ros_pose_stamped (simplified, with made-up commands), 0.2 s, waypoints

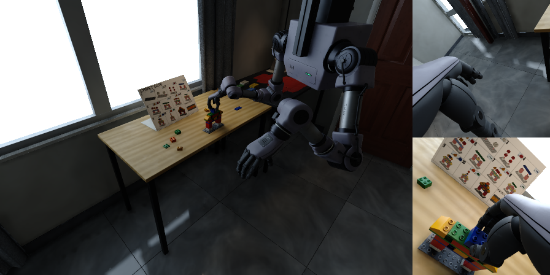R 368 -410 143, 0 0 -100, 56 -83 0, 25, tips 16 26 124, 22 66 125, 5 66 125, -12 43 56, -28 40 51. L 460 340 288, 0 0 -100, -100 0 0, 96, tips 15 12 123, 26 -105 124, 5 -106 125, -16 -106 122, -40 -102 103. Base. Camera 777 843 789, -23 -80 -55, -96 28 -1
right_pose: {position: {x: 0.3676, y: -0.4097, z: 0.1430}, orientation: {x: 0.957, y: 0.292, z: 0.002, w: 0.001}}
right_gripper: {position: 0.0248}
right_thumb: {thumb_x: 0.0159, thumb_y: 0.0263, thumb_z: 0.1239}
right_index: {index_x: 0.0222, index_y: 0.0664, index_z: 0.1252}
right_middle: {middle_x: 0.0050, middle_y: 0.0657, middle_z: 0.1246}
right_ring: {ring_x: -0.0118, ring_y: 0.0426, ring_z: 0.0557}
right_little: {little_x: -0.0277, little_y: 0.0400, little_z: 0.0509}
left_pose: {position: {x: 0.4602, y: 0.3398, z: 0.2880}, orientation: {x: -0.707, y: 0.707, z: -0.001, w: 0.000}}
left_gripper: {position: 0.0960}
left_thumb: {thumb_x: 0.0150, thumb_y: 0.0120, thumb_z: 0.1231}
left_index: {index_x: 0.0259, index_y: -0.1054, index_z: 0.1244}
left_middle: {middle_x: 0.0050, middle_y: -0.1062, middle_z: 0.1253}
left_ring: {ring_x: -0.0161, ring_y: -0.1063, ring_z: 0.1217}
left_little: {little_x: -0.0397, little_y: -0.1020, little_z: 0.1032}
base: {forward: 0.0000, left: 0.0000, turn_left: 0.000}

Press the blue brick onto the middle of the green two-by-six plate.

right_pose: {position: {x: 0.3653, y: -0.4096, z: 0.1350}, orientation: {x: 0.957, y: 0.292, z: 0.001, w: 0.000}}
right_gripper: {position: 0.0103}
right_thumb: {thumb_x: 0.0214, thumb_y: 0.0696, thumb_z: 0.1023}
right_index: {index_x: 0.0202, index_y: 0.0434, index_z: 0.1168}
right_middle: {middle_x: 0.0050, middle_y: 0.0454, middle_z: 0.1150}
right_ring: {ring_x: -0.0116, ring_y: 0.0427, ring_z: 0.0556}
right_little: {little_x: -0.0275, little_y: 0.0401, little_z: 0.0509}
left_pose: {position: {x: 0.4600, y: 0.3400, z: 0.2878}, orientation: {x: -0.707, y: 0.707, z: -0.001, w: 0.000}}
base: {forward: 0.0003, left: -0.0001, turn_left: 0.000}
